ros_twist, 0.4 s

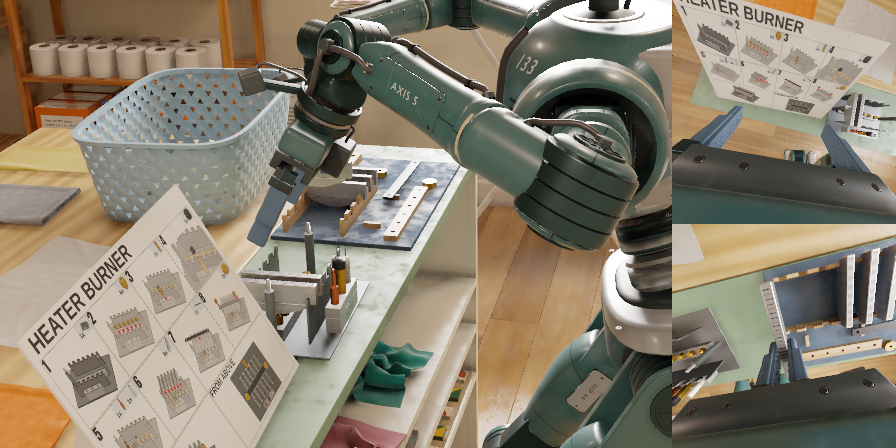R 454 -268 139, 0 0 -100, -11 -99 0, 11. L 386 336 313, 47 -3 -88, -7 -100 -1, 110. Base. Camera 88 1441 792, 19 -90 -40, -98 -18 -5

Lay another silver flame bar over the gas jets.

right_twist: {linear: {x: -0.008, y: 0.240, z: 0.040}, angular: {x: 0.01, y: 0.00, z: 0.01}}
right_gripper: {position: 0.000}
left_twist: {linear: {x: 0.000, y: 0.000, z: 0.000}, angular: {x: 0.00, y: 0.00, z: 0.00}}
left_gripper: {position: 0.110}
cmd_vel: {linear: {x: 0.000, y: 0.000}, angular: {z: 0.000}}
